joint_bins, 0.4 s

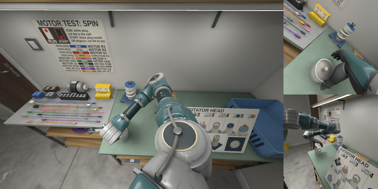R joints 65 56 -102 134 32 -106 139, 371 -212 102, 1 -1 -100, 56 -83 1, 96, tips 15 -12 123, 21 106 124, 4 105 125, -12 104 122, -27 99 105. Torso joints 768. Base. Head -55 45. Camera 99 -71 692, 40 -58 -71, -82 -57 0

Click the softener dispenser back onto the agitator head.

121 124 125 122 121 131 131 255 128 128 128 128 128 128 128 128 128 128 128 128 128 128 128 128 128 128 128 128 128
